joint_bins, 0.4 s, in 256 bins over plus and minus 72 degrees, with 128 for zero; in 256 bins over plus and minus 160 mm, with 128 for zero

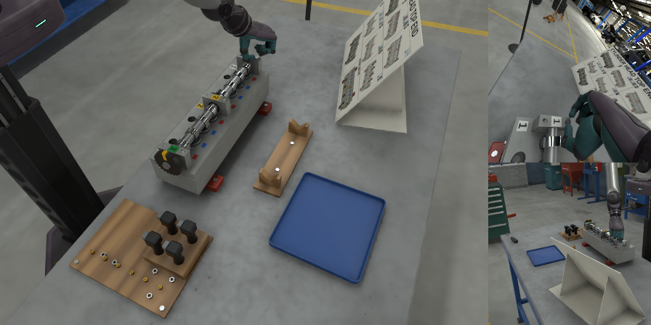R joints -11 70 35 81 -43 6 -8, 535 400 1006, 2 3 -100, 43 90 3, 6, tips 17 32 106, 18 62 108, 7 43 74, -9 40 66, -21 39 59. Torso joints 923. Base. Camera 909 -358 1568, -33 56 -76, 89 45 -5

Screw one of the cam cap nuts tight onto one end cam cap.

132 131 135 127 125 132 122 11 129 130 128 128 127 127 128 128 128 128 128 128 128 128 128 128 128 128 128
